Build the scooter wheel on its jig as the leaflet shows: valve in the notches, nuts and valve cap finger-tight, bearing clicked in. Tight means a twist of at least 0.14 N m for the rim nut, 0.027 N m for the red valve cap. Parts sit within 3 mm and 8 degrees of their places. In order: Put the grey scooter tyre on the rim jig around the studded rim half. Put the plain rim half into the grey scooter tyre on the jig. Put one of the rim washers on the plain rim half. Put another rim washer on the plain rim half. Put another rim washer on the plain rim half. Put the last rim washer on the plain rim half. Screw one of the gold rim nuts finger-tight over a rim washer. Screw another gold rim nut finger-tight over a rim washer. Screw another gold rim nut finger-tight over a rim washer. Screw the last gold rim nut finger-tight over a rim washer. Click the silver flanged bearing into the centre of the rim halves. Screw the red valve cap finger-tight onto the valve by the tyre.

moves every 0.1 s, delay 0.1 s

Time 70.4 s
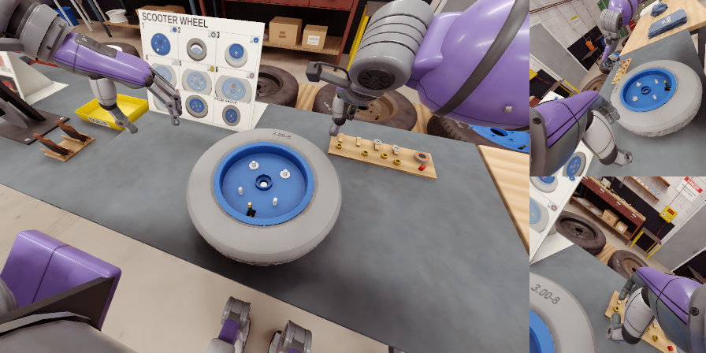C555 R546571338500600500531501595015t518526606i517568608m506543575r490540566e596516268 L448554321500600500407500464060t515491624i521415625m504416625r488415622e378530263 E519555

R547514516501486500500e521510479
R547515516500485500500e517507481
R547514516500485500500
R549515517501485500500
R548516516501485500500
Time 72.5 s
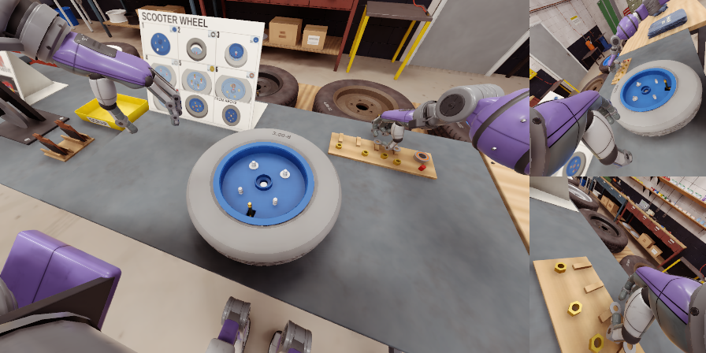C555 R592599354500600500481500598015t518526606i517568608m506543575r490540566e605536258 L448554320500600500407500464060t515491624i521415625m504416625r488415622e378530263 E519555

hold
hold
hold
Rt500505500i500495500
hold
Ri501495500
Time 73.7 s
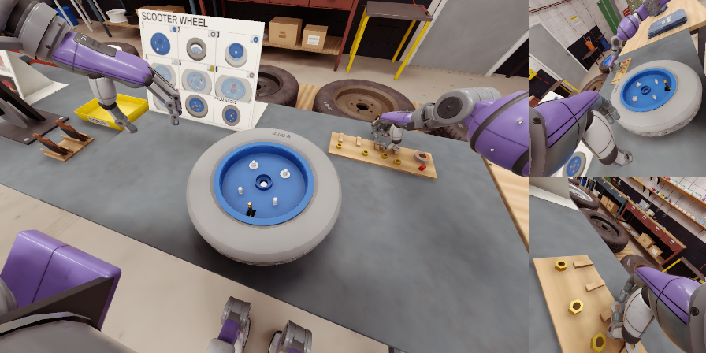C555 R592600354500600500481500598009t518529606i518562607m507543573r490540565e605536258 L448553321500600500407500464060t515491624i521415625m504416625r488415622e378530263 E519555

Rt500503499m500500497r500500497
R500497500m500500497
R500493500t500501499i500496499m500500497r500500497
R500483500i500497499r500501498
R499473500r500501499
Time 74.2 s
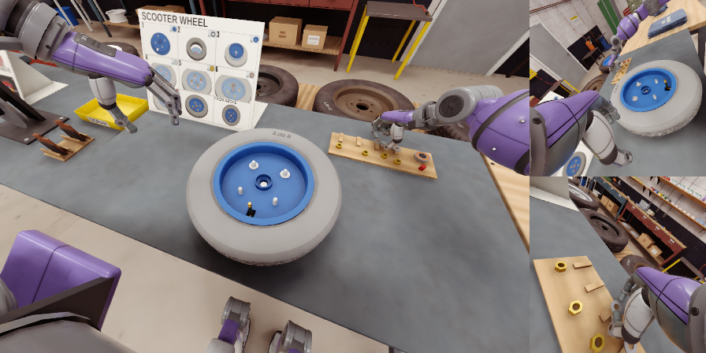C555 R592599354500600500481500598008t518530606i518563608m507544568r490540560e605536258 L448553320500600500407500464060t515491624i521415625m504416625r488415622e378530263 E519555

R490469495500499500500r500501501
R475472488500497500500
R464476482500496500500
R459481480499495500500e505484493
R456483478499495500500i501496498m500500501
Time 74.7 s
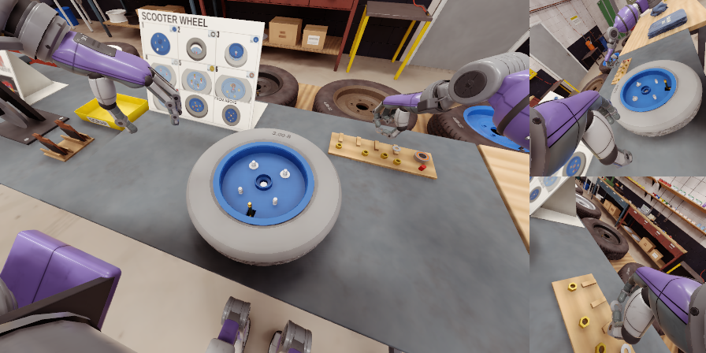C555 R583584349501600501478499598008t518530606i518563608m507543567r490542560e608529254 L448553321500600500407500464060t515491624i521415625m504416625r488415622e378530263 E519555

R455483478499494500500t500502499m500501500
R455484478499494501500m500501499r500500499
R455483478500495501500i501495498r500500498
R455483478500495500500m500500498r500501498e497486503
R456484478499494500500
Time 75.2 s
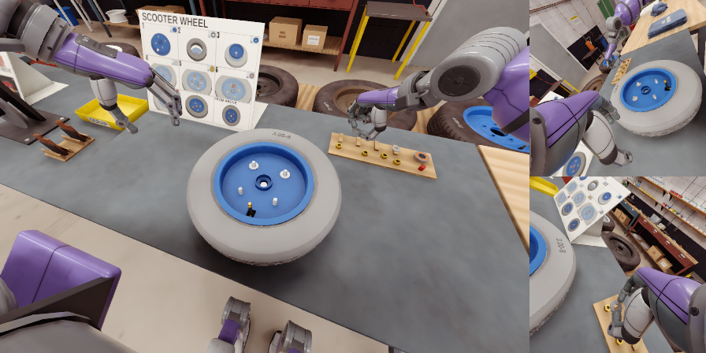C555 R559575338501600501469500595008t518530607i518562608m507544567r490542559e609523253 L448554321500600500407500464060t515491624i521415625m504416625r488415622e378530263 E519555

R454486478499494501500r500501499
R454489477499494501500
R454493477500494500500
R453497477500494500500e485493517
R453499477500494500500e483493518
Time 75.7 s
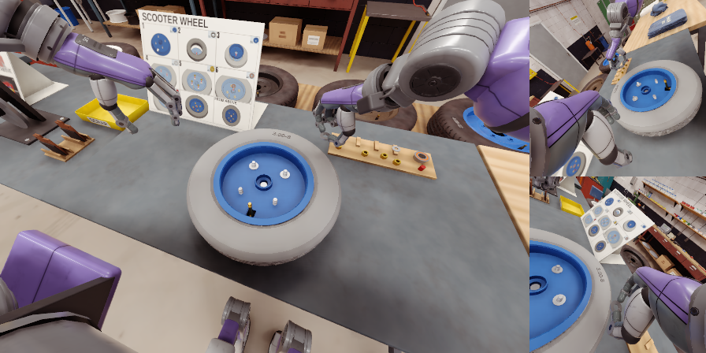C555 R534569325501600500459500591008t518530607i518562608m507544565r490543558e605518258 L448554321500600500407500464060t515491624i521415625m504416625r488415622e378530263 E519555

R452500476499494501500e480495520
R453500476499494501500e477496521
R453500477500494500500
R454501477500494500500i500496498
R452501476500494501500
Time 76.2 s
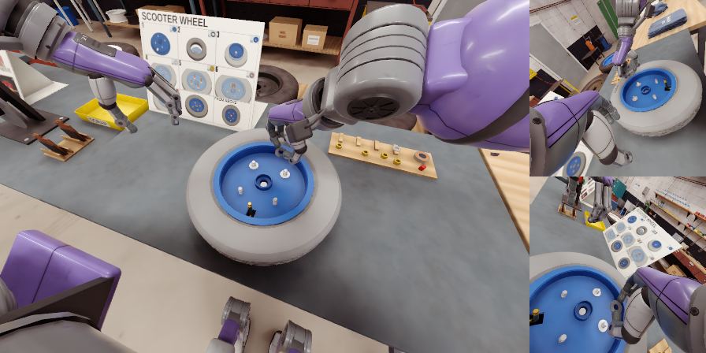C555 R508568313501600500449500586008t518530607i518562608m507544565r490543558e593514269 L448553321500600500407500464060t515491624i521415625m504416625r488415622e378530263 E519555

R458507479500495500500i500497499m500500501r500499501
R467517484500496500500e472506517 Le500500499
R478528489e481513512
R492535496t499501499m500500501r500500501
R499531499
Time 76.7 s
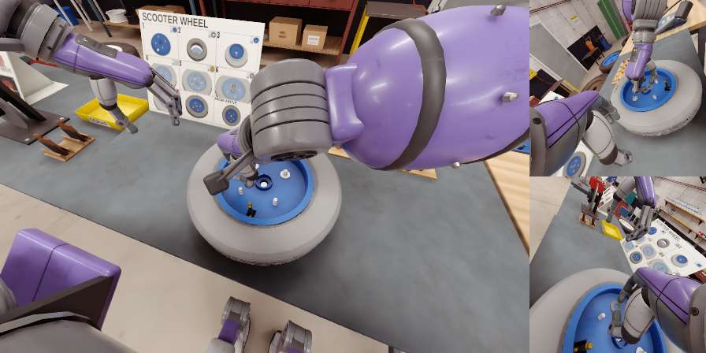C555 R489576303501600500442500582008t518530607i518563608m507544566r490542558e578518280 L448554321500600500407500464060t515491624i521415625m504416625r488415622e378530263 E519555

R501519500m500500501r500500501
R500507500m500500501
hold
hold
hold
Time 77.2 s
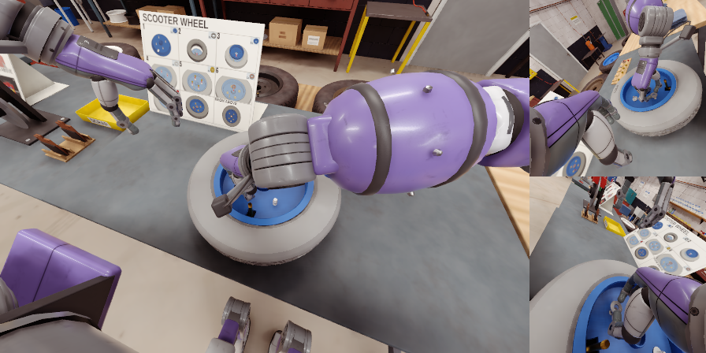C555 R488585303500600500442500582008t517530607i518562608m507544568r490542560e577525280 L448554321500600500407500464060t515491624i521415625m504416625r488415622e378530263 E519555

R501500500
R502501500
R502503500
R501504500
R500504500
R500504500
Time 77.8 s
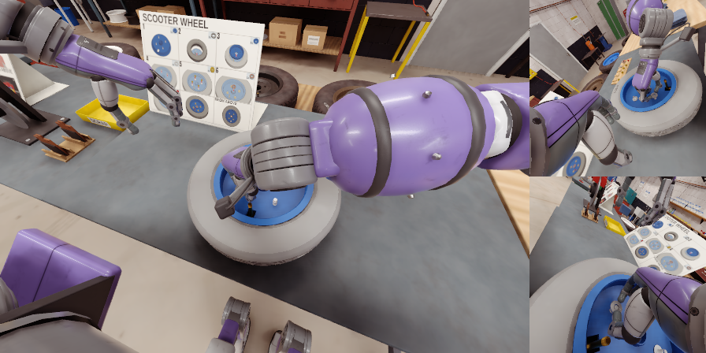C555 R489586303500600500442500582008t517530607i518562608m507544568r490542560e578525280 L448554321500600500407500464060t515491624i521415625m504416625r488415622e378530263 E519555

R500505500
R500506501
R500506500
R500506500
hold
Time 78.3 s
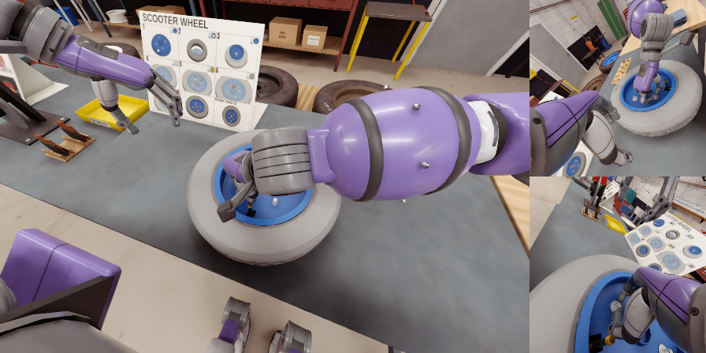C555 R489589303500600500442500582008t517530607i518562608m507544568r490542560e578527280 L448554321500600500407500464060t515491624i521415625m504416625r488415622e378530263 E519555

hold
hold
Rt500500499i500498499
Rt499500500i500499500
Rt500499500i500501500
Rt500498500i500502500
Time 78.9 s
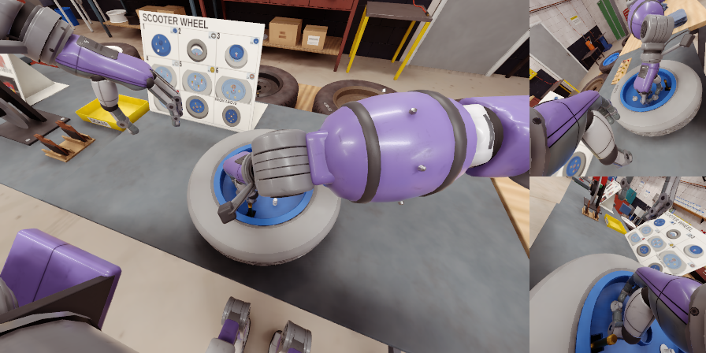C555 R489590303500600500442500582008t517530606i518562608m507544568r490542560e578528280 L448554321500600500407500464060t515491624i521415625m504416625r488415622e378530263 E519555

Rt500497500i499503500
Rt500496500i499505500m500500503r500499503
Rt500498500m500499505r500499505
Rm500499505r500499505
Ri500501499
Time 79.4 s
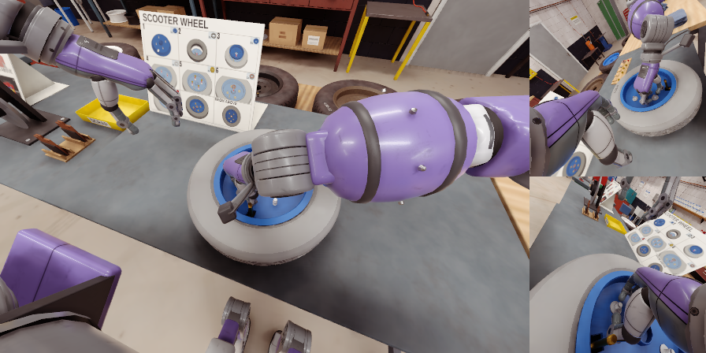C555 R489590303500600500442500582015t517526607i517567608m507544570r490541562e578528280 L448554321500600500407500464060t515491624i521415625m504416625r488415622e378530263 E519555

Rm500500502r500500502
R500494500
R500484500e501486500
R500471500e502477499
R501460500e502473497
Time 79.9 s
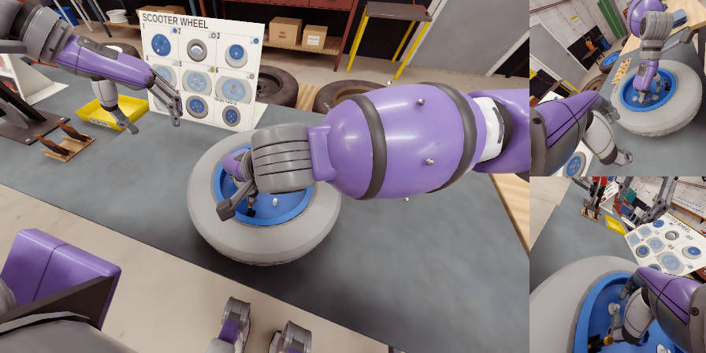C555 R489586303500600500442500582015t517526607i517568607m507543574r490541566e578525280 L448554321500600500407500464060t515491624i521415625m504416625r488415622e378530263 E519555

R510459503e510472492
R524468509500502500500
R537480515500504500500
R545492518499505500500
R548499519499505500500
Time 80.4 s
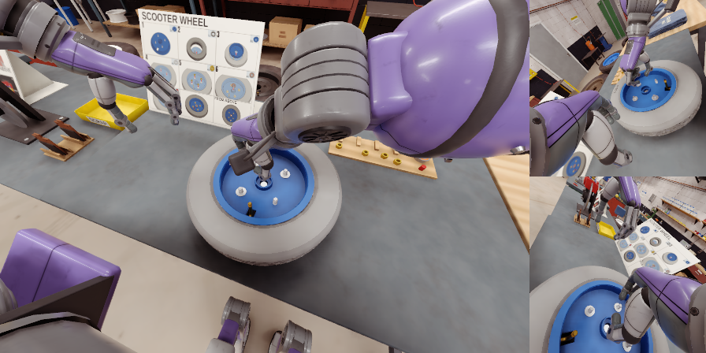C555 R498568306500600501445500583015t517526607i517568607m507543574r490541566e586513274 L448553320500600500407500464060t515491624i521415625m504416625r488415622e378530263 E519555

R549501519500505500500e533503473
R550501519500506500500e529503473
R550500519500506500500e524502474
R549501519500505500500
R549500520500505500500
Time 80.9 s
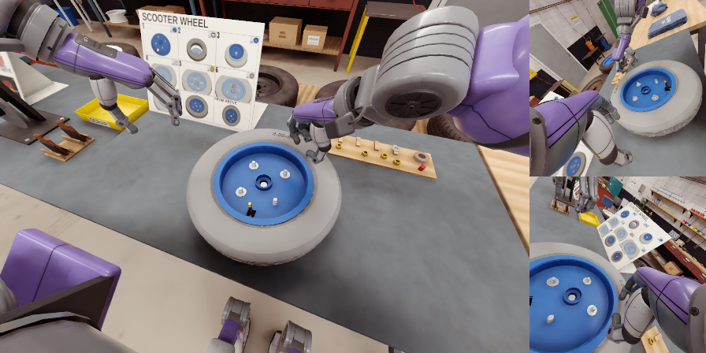C555 R524568316500600500453500588015t517526607i517568607m507543574r490541566e603516260 L448554321500600500407500464060t515491624i521415625m504416625r488415622e378530263 E519555

R547502519500505499500
R547506519500505499500
R548510519500506500500
R548512518500506500500e509505486
R547513518500505500500
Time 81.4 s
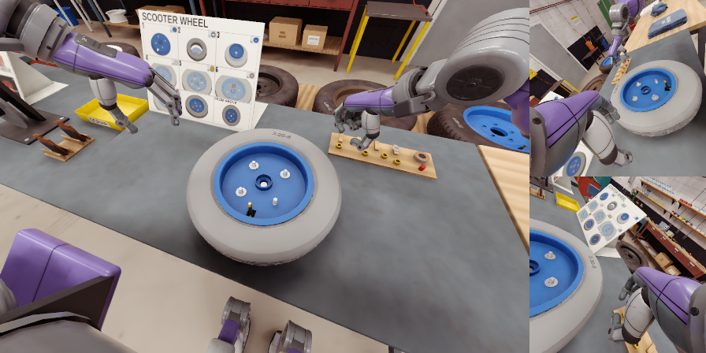C555 R551571327500600500462500593015t517526607i517568607m507543574r490541566e611520249 L448554321500600500407500464060t515491624i521415625m504416625r488415622e378530263 E519555

R547513518501505499500
R547514518500505499500
R546513518500505500500
R546513518501505500500
R546513518501505500500
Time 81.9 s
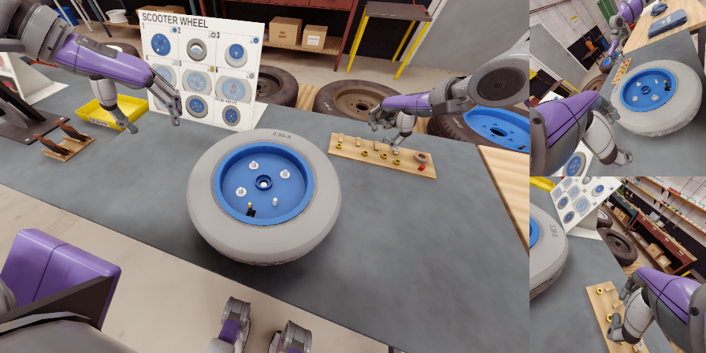C555 R577578337499600499471500596015t517526607i517568607m507543574r490541566e614524246 L448554321500600500407500464060t515491624i521415625m504416625r488415622e378530263 E519555

R545513518500505500500
R545514518500505499500e494507511
R538519515500505499500e494508509
R525527510e494513509
R513527505
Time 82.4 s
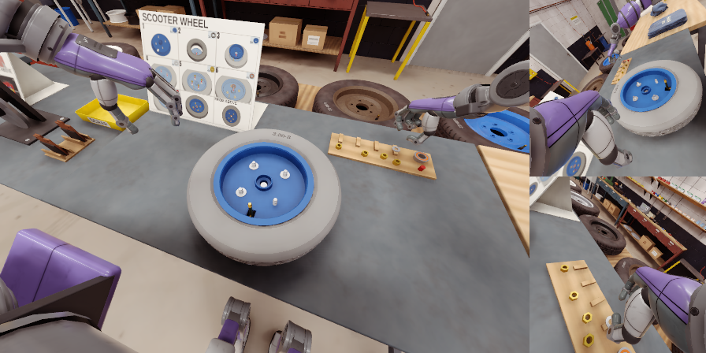C555 R600586346499600499480500598015t517526607i517568607m507543574r490541566e611529250 L448554321500600500407500464060t515491624i521415625m504416625r488415622e378530263 E519554

R504515502501501500500
R501506500
hold
hold
hold
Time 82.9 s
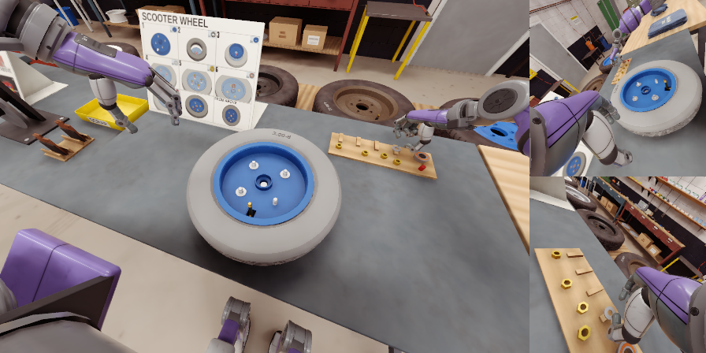C555 R604594347499600500481500598015t517526607i517568607m507543574r490541566e610533251 L448554321500600500407500464060t515491624i521415625m504416625r488415622e378530263 E519555

R499506499500500499500
R499511499
R499513499500501499500
R500511500
R500509500
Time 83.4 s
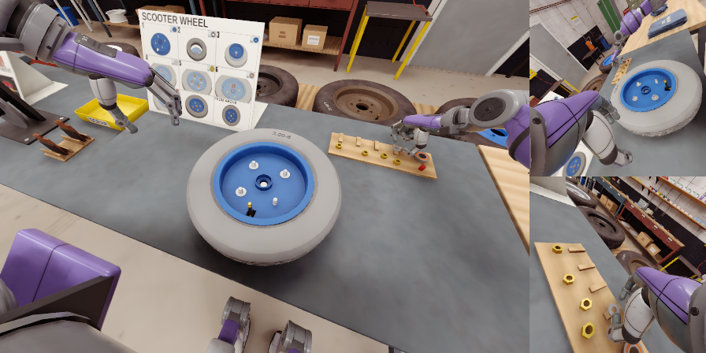C555 R604598347501600500482500598015t517526607i517568607m507543574r490541566e610535251 L448554321500600500407500464060t515491624i521415625m504416625r488415622e378530263 E519555

R500506500
hold
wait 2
Rt500505500i500495500
hold
hold
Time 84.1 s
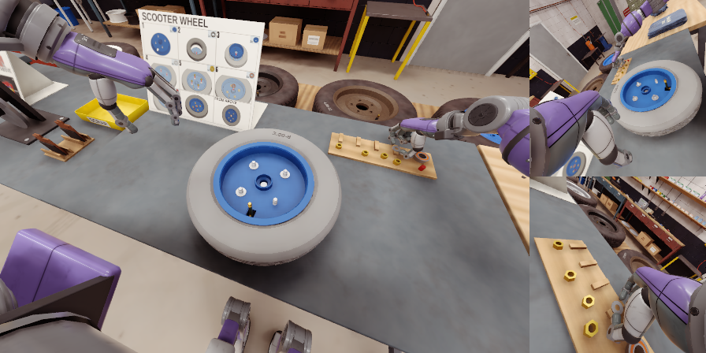C555 R604600347501600500482500598014t517527606i517567607m507543574r490541566e610536251 L448554321500600500407500464060t515491624i521415625m504416625r488415622e378530263 E519555

Ri500495500
Rt500498500i500499500
Rt500500498i500497498m500500498r500500498
R500498500t500502498m500500497r500500497
R500492500t501504499i501496499m500500497
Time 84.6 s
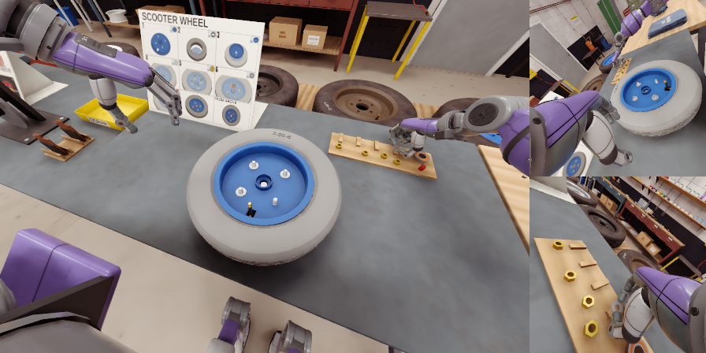C555 R604600347501600500482500598009t517529606i518563607m507543574r490541566e610536251 L448554321500600500407500464060t515491624i521415625m504416625r488415622e378530263 E519555

R499482500500499500500m500500497r500500497
R498472499m500500497r500500497
R489469494500496500500t500502499i500497499m500500497e506483492
R474473486500490500500m500500497r500501498e508484488
R461478480500484500500m500501498e508489486
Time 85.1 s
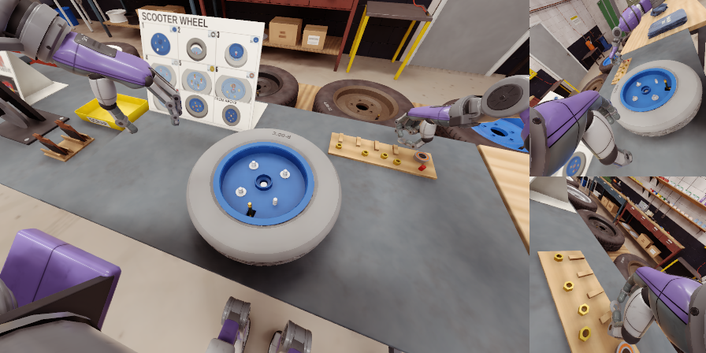C555 R602589346501600500479500598008t518530607i518562608m507543568r490541561e612531249 L448554320500600500407500464060t515491624i521415625m504416625r488415622e378530263 E519555

R456482477499482500500i501496498r500501499e506492488
R455485476499482500500t500503498m500501499r500500499e504494492
R453485476499481501500m500500499r500500498e503494493
R453485475499481501500
R454485476499482500500m500500499r500501499
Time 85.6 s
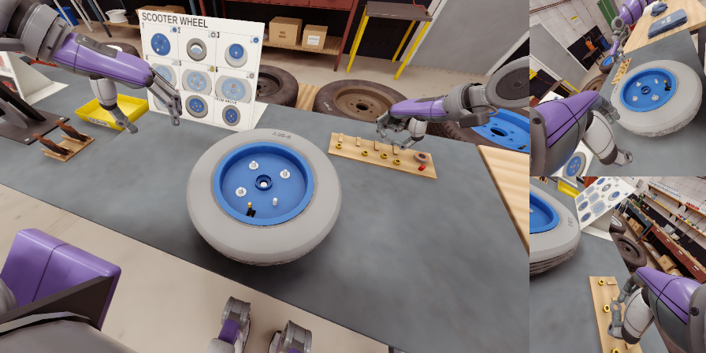C555 R578580334501600501449500586008t518530607i518562608m507544566r490542559e615527244 L448554321500600500407500464060t515491624i521415625m504416625r488415622e378530263 E519555

R454486477500482500500
R454485476500481501500
R454486476499481501500e496494508
R453487476499481501500e494491511
R452491476499481500500
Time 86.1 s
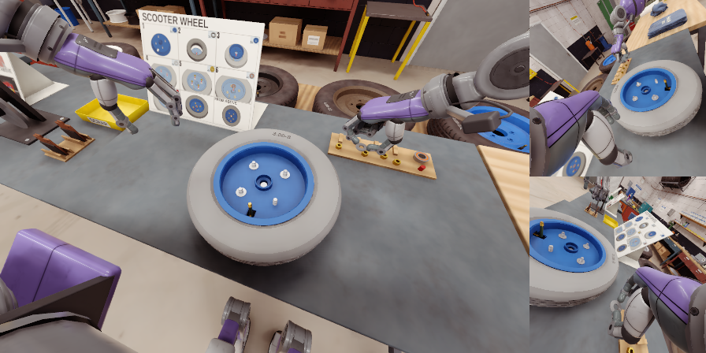C555 R554571321501600501423500564008t518530607i518562608m507544565r490543558e614524245 L448554321500600500407500464060t515491624i521415625m504416625r488415622e378530263 E519555

R452495475499481500500
R453499475499481501500
R453500475500481501500
R453500476500482500500
R451500475499481500500e480497526
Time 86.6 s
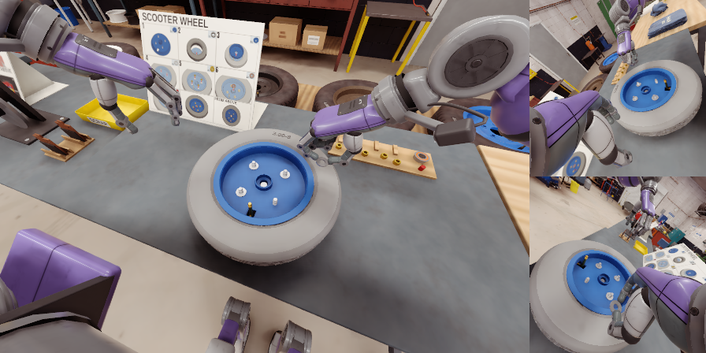C555 R528569307501600501406501533008t518530607i518562608m507544565r490543558e608523255 L448554321500600500407500464060t515491624i521415625m504416625r488415622e378530263 E519555

R457507477499483500500
R465517481500486500500
R477527488500490501500
R490536495
R498532499e500516500
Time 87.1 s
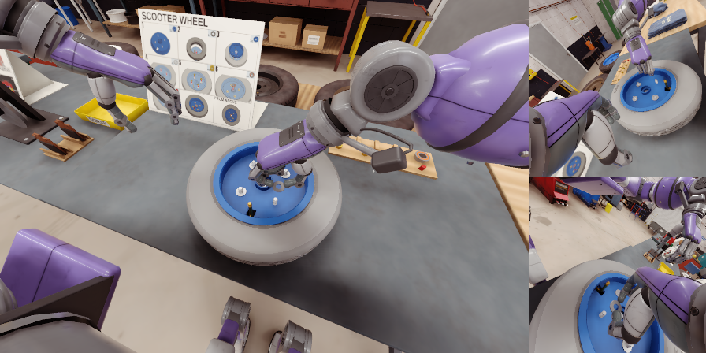C555 R507575296501600500400501505008t518530607i518562608m507544565r490543558e598525267 L448553320500600500407500464060t515491624i521415625m504416625r488415622e378530263 E519555

R500518500
R500506500
hold
R501500500
hold
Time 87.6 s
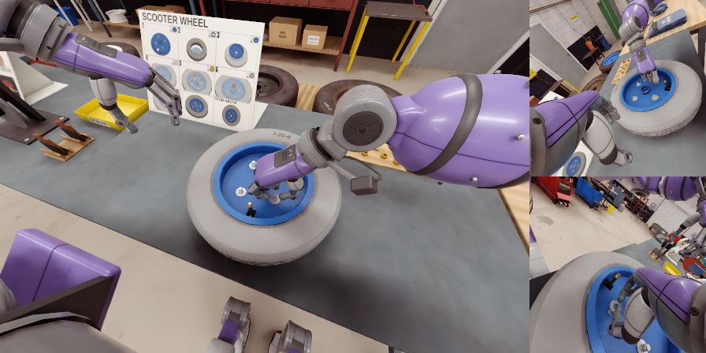C555 R507585296501600500400501504008t518530607i518562608m507544565r490543558e597530267 L448554321500600500407500464060t515491624i521415625m504416625r488415622e378530263 E519555

hold
R501500501
R501501501499500501500
R501502501
R501503500
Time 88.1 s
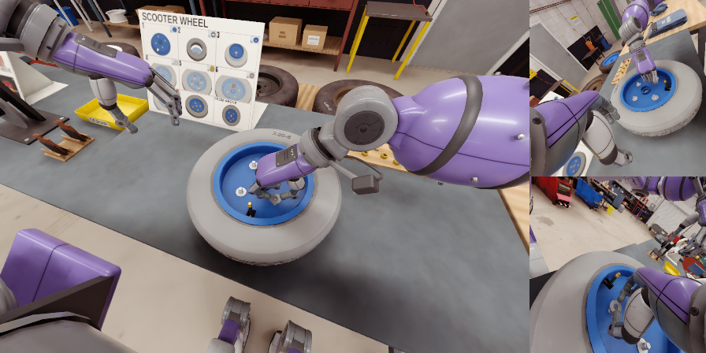C555 R507585296500600499400500504008t518530607i518562608m507544565r490543558e598531267 L448554321500600500407500464060t515491624i521415625m504416625r488415622e378530263 E519555

R500504500
R500505500
R500505500
R500505500
R500506500
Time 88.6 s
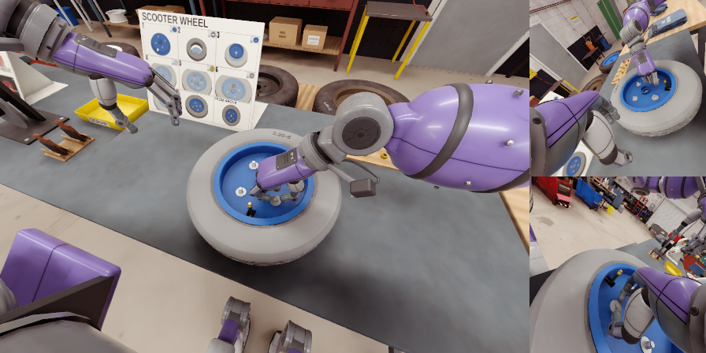C555 R507587296500600499400500504008t518530607i518562608m507544565r490543558e598532266 L448554321500600500407500464060t515491624i521415625m504416625r488415622e378530263 E519555

R500506500
hold
R500501500
hold
Rt499502498i501495497m500500499
Rt499502499i500496498
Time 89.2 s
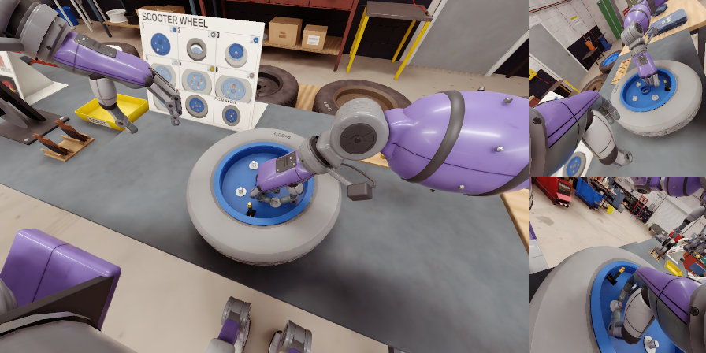C555 R507589296500600499400500504008t518530607i518563608m507544565r490543558e598534266 L448554321500600500407500464060t515491624i521415625m504416625r488415622e378530263 E519555

Rt500501500i500499500m499500500
Rt500499500i500501500m500500501
Ri500502500
Rt500497500i500503500
Rt500496500i499505500m500499503r500499503
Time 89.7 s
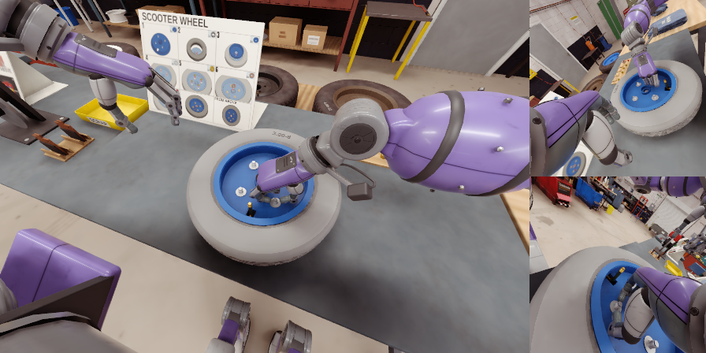C555 R507589296500600499400500504009t517530607i518563608m506544565r490543558e598534266 L448554321500600500407500464060t515491624i521415625m504416625r488415622e378530263 E519555

Rm500499505r500499505
Rm500500506r500499505
R500499500m500500506r500499505
R500492500
R500483500
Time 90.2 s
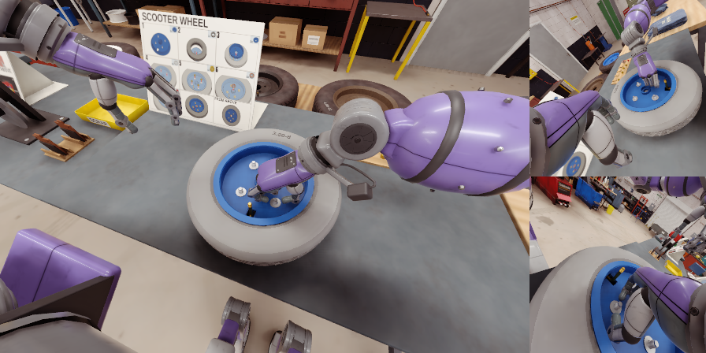C555 R507589296500600499400500504015t517526607i517568608m507544572r490541563e598534266 L448554321500600500407500464060t515491624i521415625m504416625r488415622e378530263 E519555

R500473500
R500468500r500500501e501480500
R500478500
hold
hold
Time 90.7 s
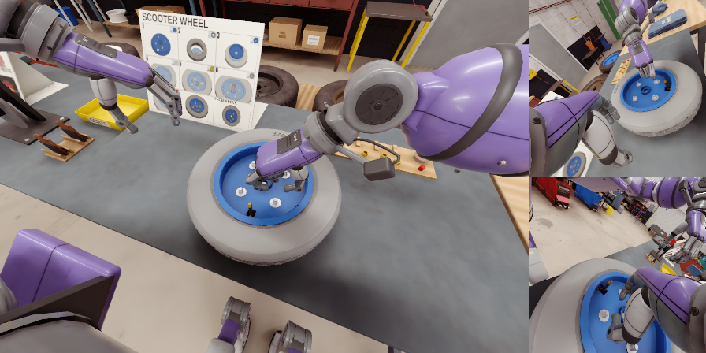C555 R507577296500600500400500504015t517526607i517568608m507543574r490541566e598527266 L448554321500600500407500464060t515491624i521415625m504416625r488415622e378530263 E519555

hold
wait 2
Rt500498504i499504506
Rt501488513i498515514
Rt500475517i498528516
Rt498468512i499531509
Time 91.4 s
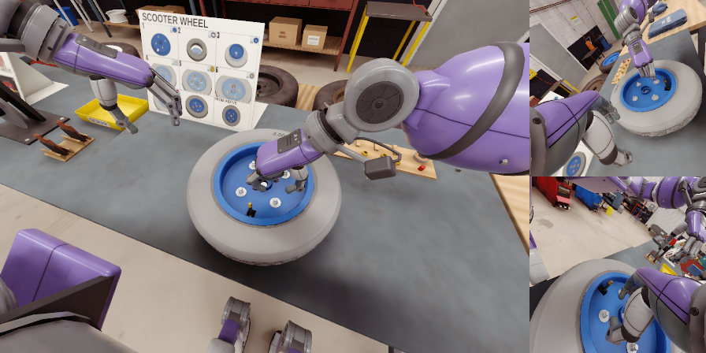C555 R507577296500600499400500504027t518519616i515579619m507543574r490541566e598527266 L448554321500600500407500464060t515491624i521415625m504416625r488415622e378530263 E519555

Rt499475504
Rt498487499i501509499
Rt499495499
hold
R500498500t499506501i500498501
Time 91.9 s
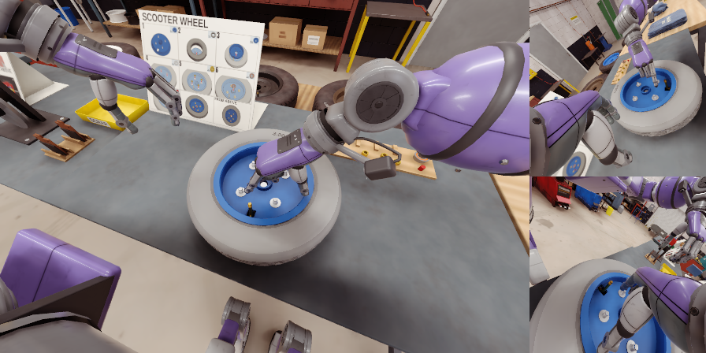C555 R507577296500600499400500504070t515488623i515605624m507543574r490541566e598527266 L448554321500600500407500464060t515491624i521415625m504416625r488415622e378530263 E519555

R500489500t500512501i500493501
R502479501500501500500t500514501i500488501
R516479506500507500500i500487500
R532486513500513500500i500488500
R542493517500517501500i500488500
